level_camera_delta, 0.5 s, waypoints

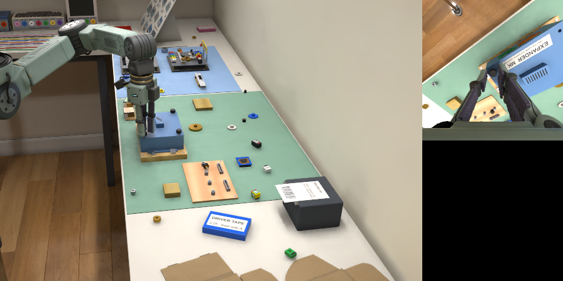R -180 704 1359, 0 100 0, 39 0 92, 21. Base. Camera 1578, 1 48 88, 100 -2 0

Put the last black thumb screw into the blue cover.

R521481492500425500506 B500500500
